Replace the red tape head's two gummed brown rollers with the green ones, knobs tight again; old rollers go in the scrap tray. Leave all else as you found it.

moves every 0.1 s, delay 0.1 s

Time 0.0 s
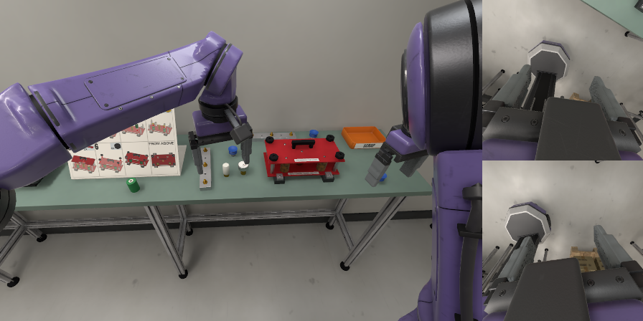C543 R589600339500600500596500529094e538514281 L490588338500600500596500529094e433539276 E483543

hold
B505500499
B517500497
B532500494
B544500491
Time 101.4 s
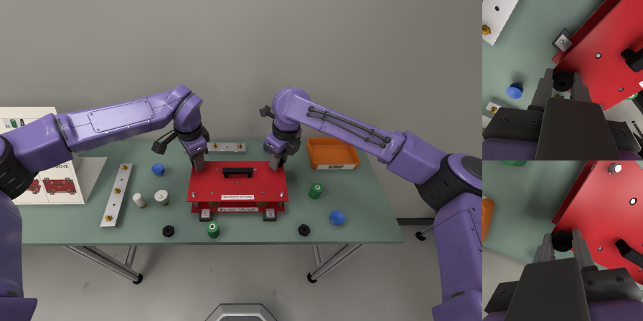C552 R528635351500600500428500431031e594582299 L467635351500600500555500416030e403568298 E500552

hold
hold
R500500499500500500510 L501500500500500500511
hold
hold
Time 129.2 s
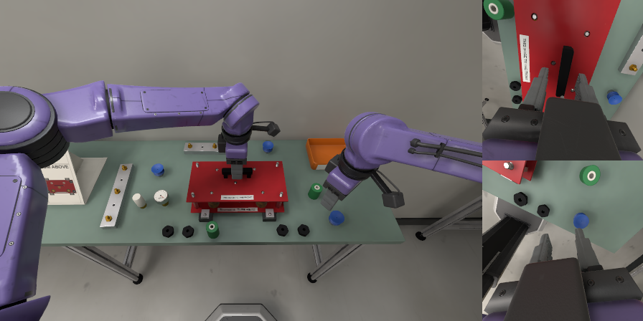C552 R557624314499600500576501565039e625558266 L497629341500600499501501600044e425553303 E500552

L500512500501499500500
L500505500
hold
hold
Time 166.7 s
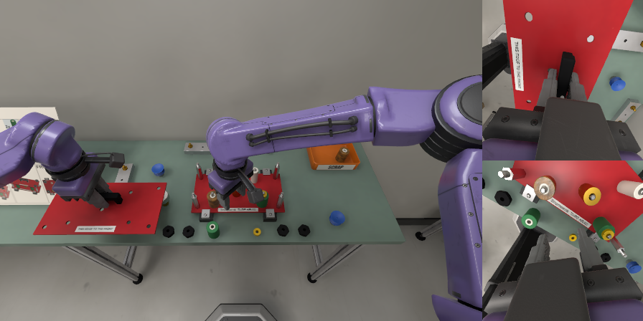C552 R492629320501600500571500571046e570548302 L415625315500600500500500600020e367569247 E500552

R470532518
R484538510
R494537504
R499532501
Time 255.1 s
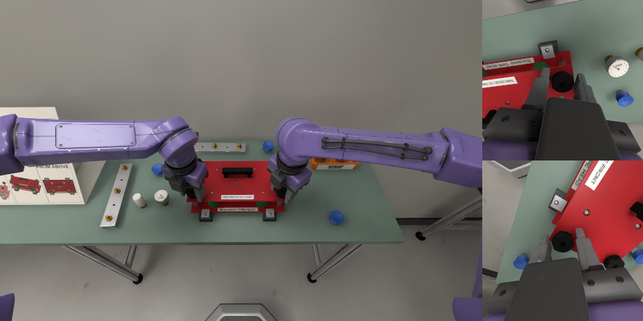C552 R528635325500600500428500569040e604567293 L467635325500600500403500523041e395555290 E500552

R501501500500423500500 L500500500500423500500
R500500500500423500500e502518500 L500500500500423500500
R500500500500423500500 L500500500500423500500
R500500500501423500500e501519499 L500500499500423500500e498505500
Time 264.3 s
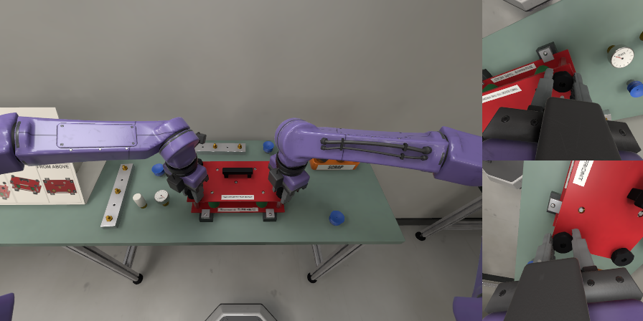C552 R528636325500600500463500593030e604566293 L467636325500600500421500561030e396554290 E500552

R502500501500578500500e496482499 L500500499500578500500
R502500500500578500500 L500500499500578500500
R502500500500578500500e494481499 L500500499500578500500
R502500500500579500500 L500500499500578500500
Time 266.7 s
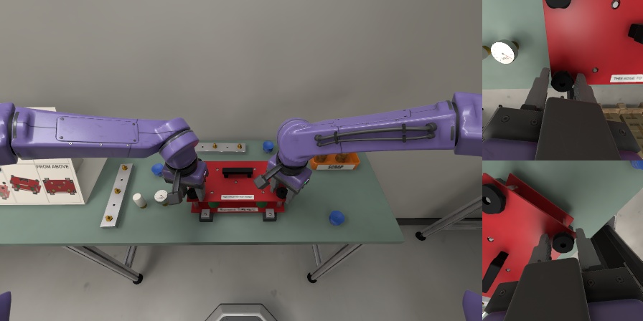C552 R528636325500600500577500436041e595543291 L467636325500600500599500484041e399547290 E500552

R500500500500433500500 L501500500500434500500
R500500500500430500500e512523502 L500500500500431500500
R500500500500429500500 L500500500500430500500
R500500500500429500500e510522502 L500500500500430500500
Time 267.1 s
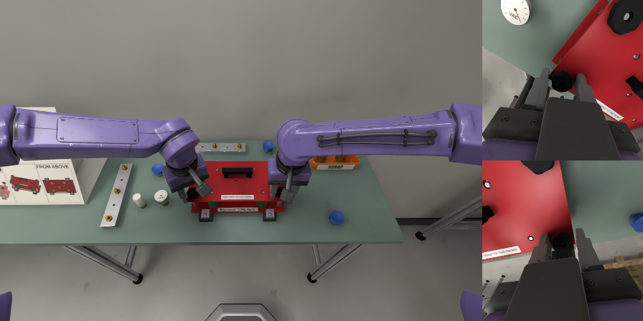C552 R528636325500600500600500507041e599550292 L467636325500600500583500556041e398548290 E500552

R500500500500430500500 L500500500500430500500e495507500
R501500500500430500500 L500500500500430500500
R501501500500429500500e508519500 L500500500500430500500
R500500500500429500500 L500499500501430500500
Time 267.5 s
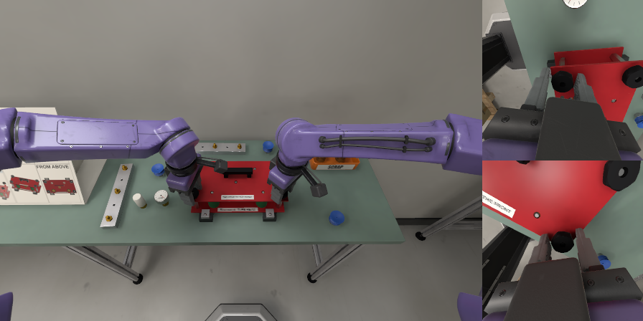C552 R528636325500600500563500578041e602557293 L467636325500600500517500599041e397551290 E500552

R500501500500429500500e505520501 L500500499500430500500
R500500500500429500500 L500500499500430500500
R500500500500430500500e505519500 L500500500500430500500
R500500500501430500500 L500500500500430501500
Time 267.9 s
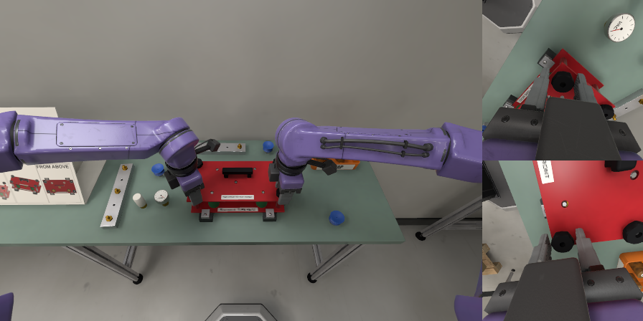C552 R528636325500600500476500597041e604564293 L467636325500600500432500573041e396553290 E500552

R500500500501429500500e505519499 L500500500500430501500
R500500500500429500500 L500500500500430500500
R500500500500429500500 L500500500500430500500
R500500500500429500500e503515499 L500500500500430500500
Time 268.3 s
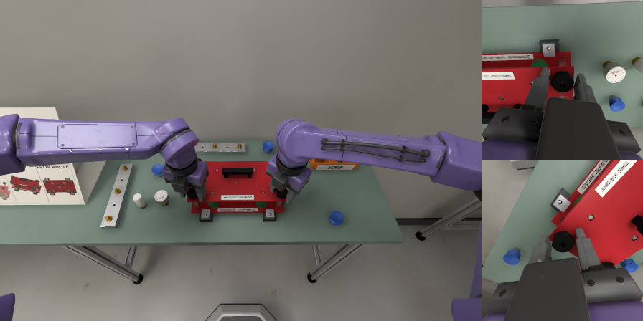C552 R528636325500600500418500557041e604569293 L467636325500600500401500511041e395555290 E500552

R500500500500429500500 L500500500500430500500
R501500500500429500500e502518499 L500500500500430500500e498506500
R500500500500430500500 L500500499500430501500e497512501
R500500500500430500500 L500500500500430501500
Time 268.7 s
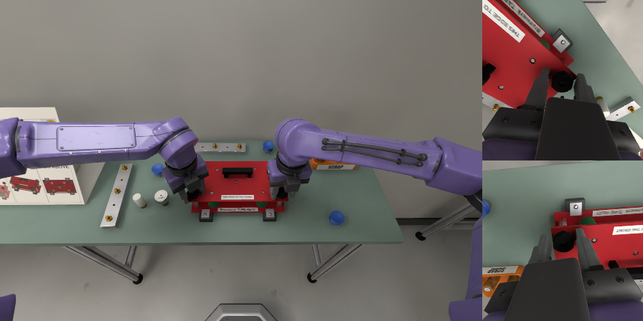C552 R528636325500600500402500478041e605574293 L467636325501600500424500436041e394557290 E500552

R500500500500431500500e502516498 L500500500500431500500
R500500500500448500500 L500500500500448500500
R500500499500470500460 L500500500500470500460
hold
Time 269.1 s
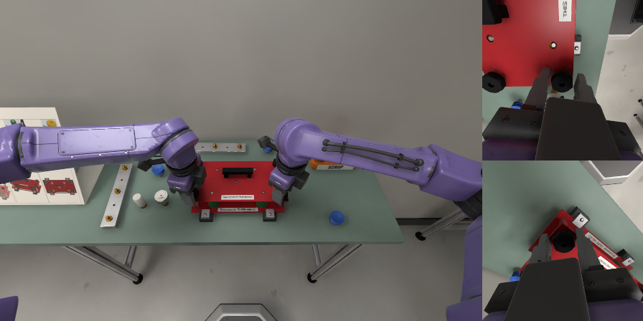C552 R528636325500600500442500418035e605579292 L467636325500600500487500401039e393561291 E500552

hold
hold
R501500501500501500500 L500500499500502500500
R501500501500518500500 L500500499500518500500
R501500501500541500500e501493500 L500500499500540500500
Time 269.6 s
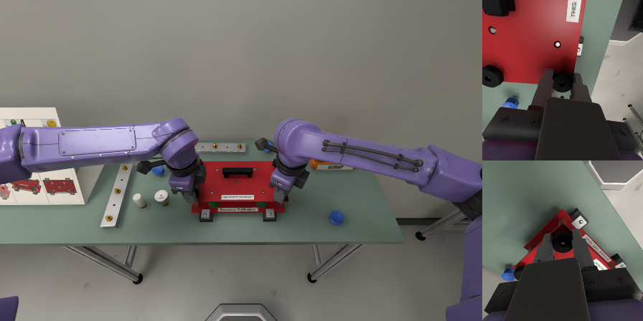C552 R528636325500600500445500417031e605580292 L467636325500600500490500401030e393561291 E500552

R501501501500559500500 L500500499500557500500
R501501501500568500500 L500500499500566500500
R501501501500571500500e500485501 L500500499500569500500
R501501501500572500500 L500500499500570500500
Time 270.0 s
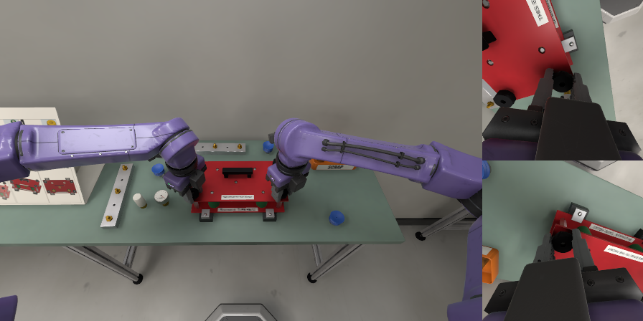C552 R528636325500600500409500458031e605576293 L467636325500600500440500420030e394559291 E500552

R501501501500572500500e499485500 L500500499500570500500
R501501501500572500500 L500500499500569500500
R501501501500572500500e499486500 L500500499500569500500
R501501501500572500500 L500500499500569500500
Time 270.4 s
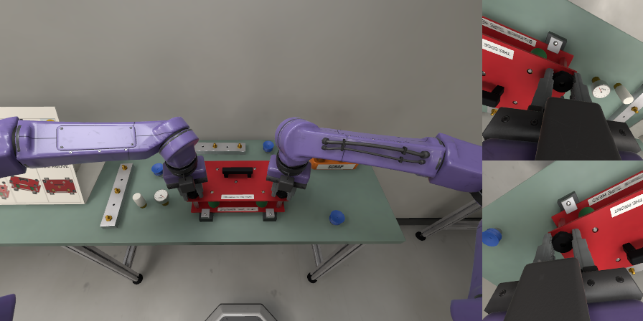C552 R528635325500600500407500537031e605570293 L467635325500600500401500487030e394556290 E500552

R501501501500573500500e498484500 L500500499500570500500
R501501501500573500500 L500500499500570500500
R501501500500572500500e496484500 L500500499500570500500
R501501500500572500500 L500500499500570500500
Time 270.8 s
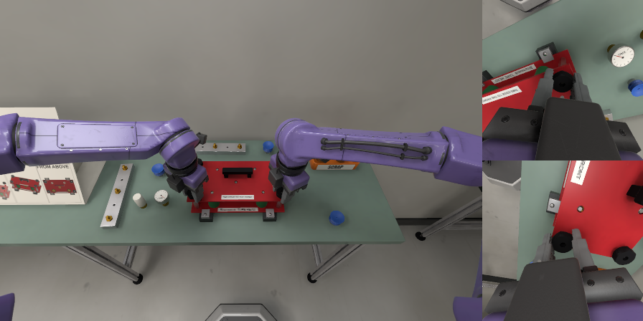C552 R528636325500600500465500594031e604565293 L467636325500600500421500562030e396554290 E500552

R501501500500572500500e495484500 L500500499500570500500
R501501500500572500500 L500500499500570500500
R501501500500572500500e495483499 L500500499500570500500
R501501500500572500500 L500500499500569500500
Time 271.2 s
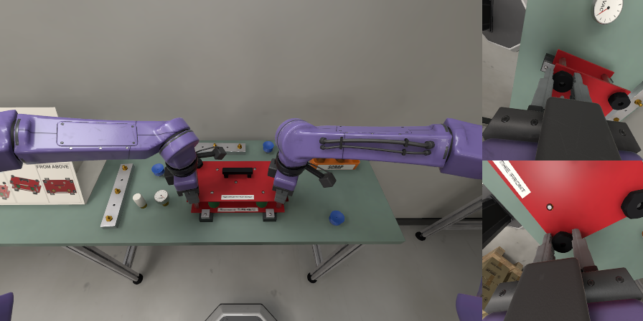C552 R528636325500600500545500589031e602559293 L467636325500600500489500599030e396552290 E500552

R501501500500568500500e494484499 L500500499500566500500
R501501500500563500500 L500500499500562500500
R501501500500554500500 L500500499500554500500
R501501500500546500500e495488499 L500500499500547500500
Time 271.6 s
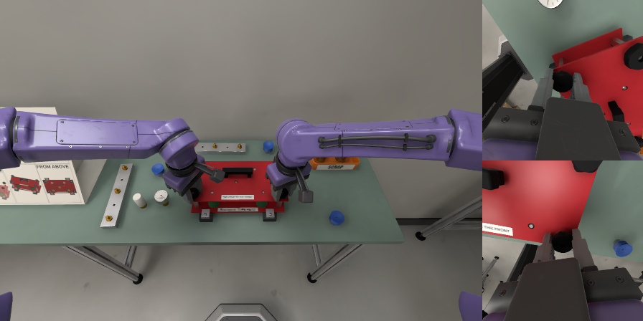C552 R528636325500600500595500531031e600553292 L467636325500600500561500579030e397550290 E500552

R501501500500538500500 L500500499500538500500
R501501500500532500500 L500500499500532500500
R501501500500526500500 L500500499500525500500
R501500500500521500500 L500500499500521500500
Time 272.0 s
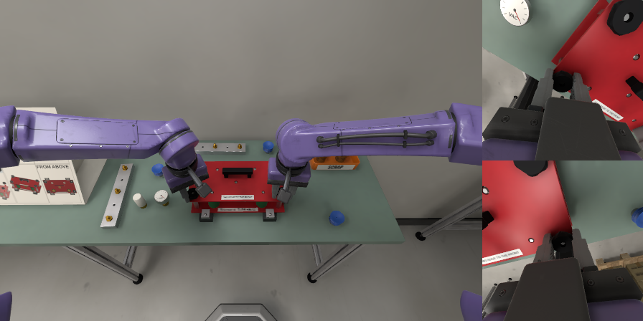C552 R528636325500600500599500485031e598549292 L467636325500600500590500544030e398549290 E500552

R501500500500515500500 L500500500500516500500
R501500500500511500500e500500500 L500500500500513500500
hold
hold
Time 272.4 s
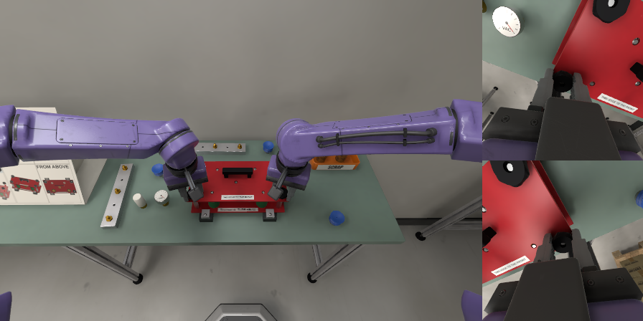C552 R528636325500600500594500467030e597547292 L467636325500600500596500526030e398549290 E500552

hold
R500500500500502500500
hold
hold
R501500500500502500515 L500500499500502500515
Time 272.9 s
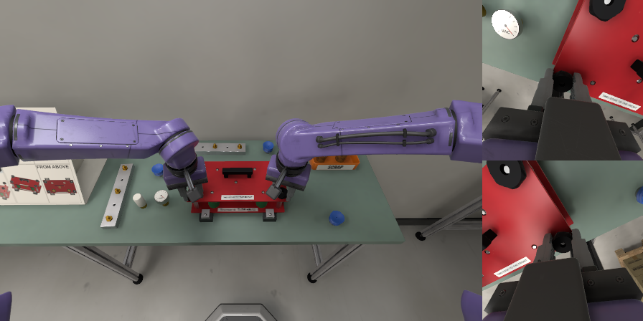C552 R528636325500600500593500464030e598548292 L467636325500600500597500524030e398549290 E500552

hold
R500500500500501500500
hold
R500496500 L500497500
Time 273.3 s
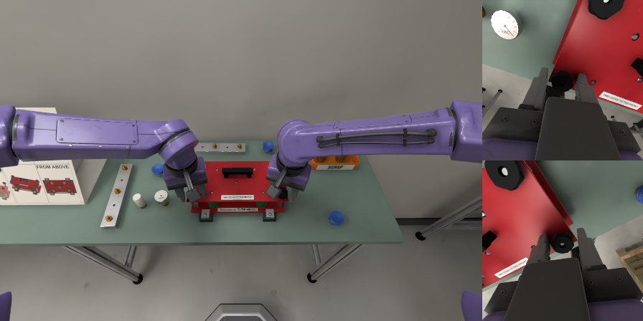C552 R528636325500600500593500463045e598548292 L467636325500600500598500522045e398549290 E500552

R500486500 L500490500
R503474498500500500505 L499479500500500500503
R512462494 L497468498
R524459489500500500512e526487473 L491462493500500500511
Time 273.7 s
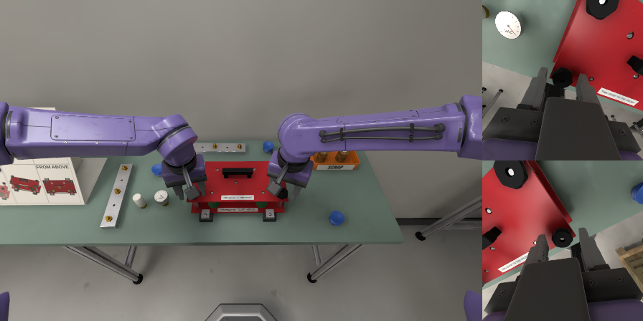C552 R529631325500600500593500463050e598546290 L467632325500600500598500522048e397547289 E500552

R539466483e538495464 L480465485
R551476478500500500512e547505456 L470471478500501501514
R558483475e550513450 L462478473
R559485474499500499512e548519447 L459482471499500501512
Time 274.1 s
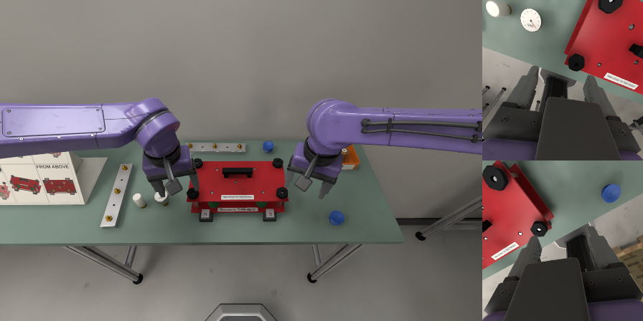C552 R542620320499600501593501463074e609543279 L460620320500600501598500521073e391543281 E500552

R560486473e545527444 L458484471
R556487475499500499507 L461486473499500500507
R549490478 L466488476
R538492483 L474491481
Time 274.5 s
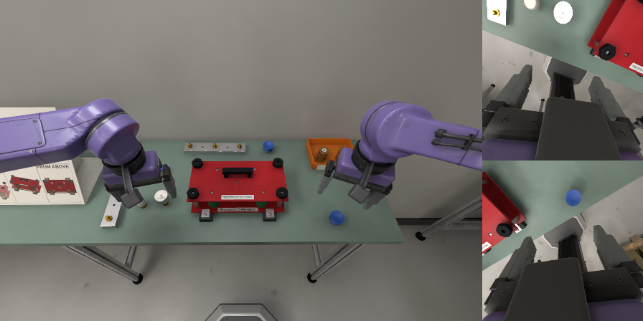C552 R561615312499600501593501462093e625551261 L446615311501600501598499521092e379546266 E500552

R526495488499499499500 L482495487
R515497494 L489498492
R507499497 L494499497
R503500499
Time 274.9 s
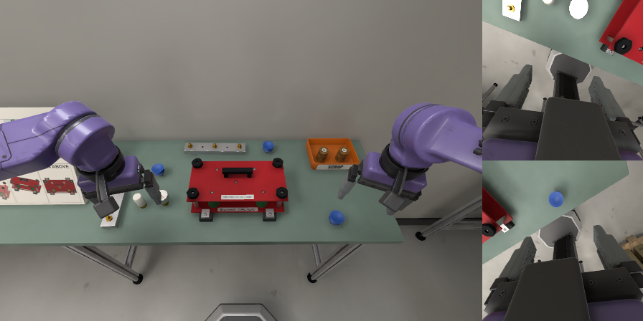C552 R570613308499600501593501463093e631560250 L440613307501600500598499521092e373551257 E500552

hold
hold
hold
hold
